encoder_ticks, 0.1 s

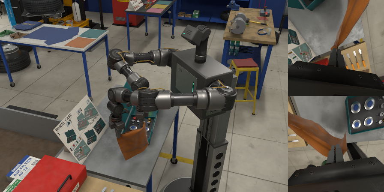R joints 100 9 -112 126 -68 -4 60, 374 -89 1096, 0 0 -100, -58 -82 0, 3. L joints 95 -13 -111 64 -72 14 -2, 541 -58 1096, -1 0 -100, -17 98 0, 2. Torso joints 934. Base. Camera 881 1136 2168, -33 -77 -54, -91 40 -2
3183,2154,773,3486,1277,2000,2729,3,3132,1898,788,2774,1228,2213,2028,2,934,0,0,2048

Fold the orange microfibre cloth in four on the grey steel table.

3183,2154,773,3487,1277,2001,2728,0,3132,1898,788,2774,1228,2212,2029,6,934,0,0,2048
